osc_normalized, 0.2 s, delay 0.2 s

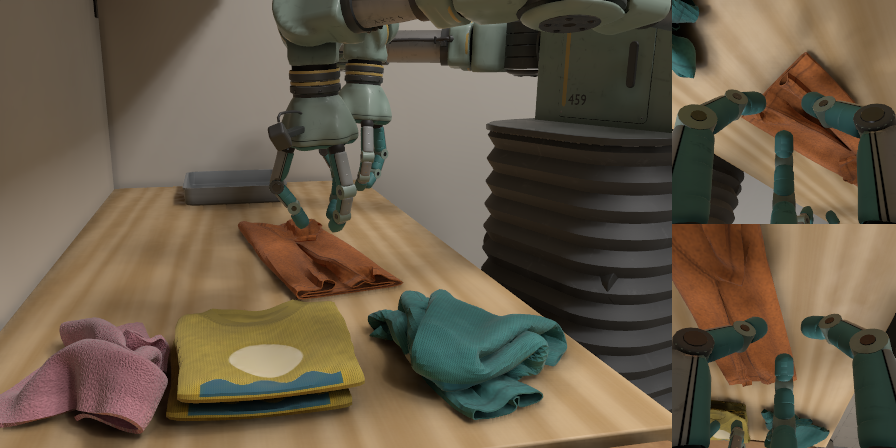R 408 -198 115, 9 2 -100, -73 68 -5, 33, tips 0 -25 146, 22 12 147, -21 12 146. L 550 -16 110, -7 -4 -100, 93 -37 -5, 36, tips 0 26 147, 22 -13 147, -23 -13 147. Base. Camera 865 677 289, -42 -87 -24, -90 43 0

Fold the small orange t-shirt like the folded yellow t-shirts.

[0.030, 0.156, -0.013, 0.016, -0.015, -0.227, 0.51, 0.000, 0.000, 0.000, -0.006, -0.003, -0.008, 0.000, 0.000, 0.000, 0.026, -0.015, -0.026, -0.024, 0.013, -0.183, 0.51, 0.000, 0.000, 0.000, 0.000, 0.000, 0.000, 0.006, 0.005, 0.000, 0.000, 0.000, 0.000]
